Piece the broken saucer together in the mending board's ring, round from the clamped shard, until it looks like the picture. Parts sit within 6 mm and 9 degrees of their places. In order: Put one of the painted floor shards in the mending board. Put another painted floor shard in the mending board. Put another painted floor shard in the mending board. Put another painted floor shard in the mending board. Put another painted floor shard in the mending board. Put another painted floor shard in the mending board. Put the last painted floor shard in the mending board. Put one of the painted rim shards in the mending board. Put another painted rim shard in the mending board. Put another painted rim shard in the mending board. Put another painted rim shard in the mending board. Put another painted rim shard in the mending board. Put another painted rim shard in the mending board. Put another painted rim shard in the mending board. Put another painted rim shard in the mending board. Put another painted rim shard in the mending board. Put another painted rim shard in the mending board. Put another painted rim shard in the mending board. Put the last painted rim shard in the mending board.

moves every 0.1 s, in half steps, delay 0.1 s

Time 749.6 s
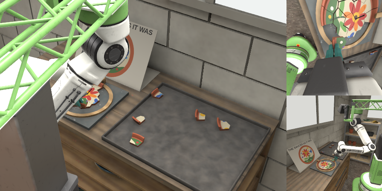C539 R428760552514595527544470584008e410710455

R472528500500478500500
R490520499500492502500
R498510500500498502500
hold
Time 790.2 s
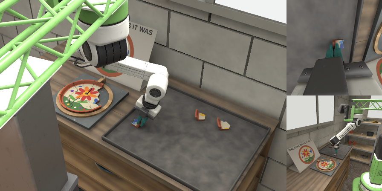C539 R497776539473595514416470544007e436695555

hold
R500492500
R500480500e492496499
R498460502
R493444505
R476438517
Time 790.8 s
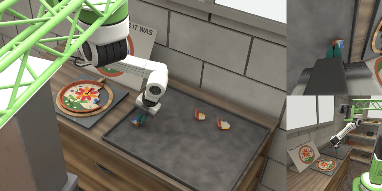C539 R496771539474595514415470544007e435694555

R456442532498502500500
R432462548e422436491
R415482560e410436474
R406494565500502500500
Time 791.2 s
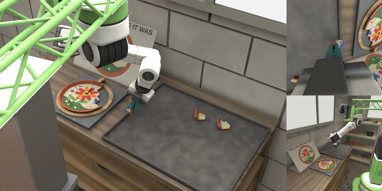C539 R487760546474596514416470545007e424682556

R404498566
R408504563
R417508558502502500500
R438520545
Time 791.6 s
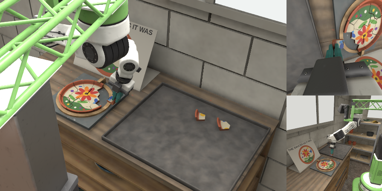C539 R467760560474596514416470546007e407669548

R459528528
R482526515
R495518505500500500500
R500510500e499512496
